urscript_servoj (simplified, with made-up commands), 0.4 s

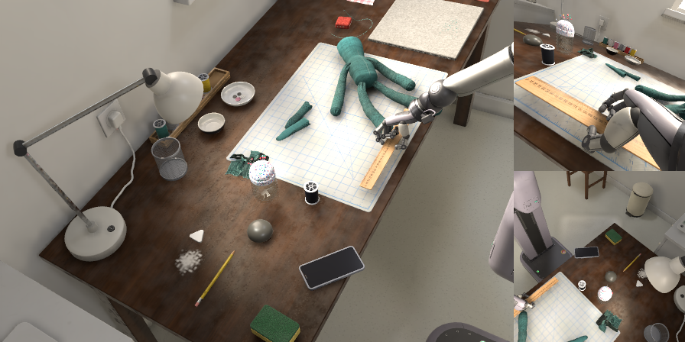R joints 146 73 -4 102 -12 -15 -40, 460 -304 34, 0 50 -87, 100 1 0, 18, tips 14 17 91, 14 59 92, 5 38 54, -8 36 48. Torso joints 704. Camera 108 692 1155, 43 -51 -75, -85 -51 -13
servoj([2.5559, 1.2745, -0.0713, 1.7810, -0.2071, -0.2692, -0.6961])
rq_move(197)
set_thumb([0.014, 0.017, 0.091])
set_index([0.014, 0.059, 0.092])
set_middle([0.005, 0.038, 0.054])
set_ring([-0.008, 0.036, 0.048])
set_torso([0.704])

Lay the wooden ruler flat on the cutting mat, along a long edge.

servoj([2.5359, 1.2796, -0.0600, 1.7937, -0.2067, -0.2445, -0.6960])
rq_move(245)
set_thumb([0.014, 0.022, 0.090])
set_index([0.015, 0.053, 0.090])
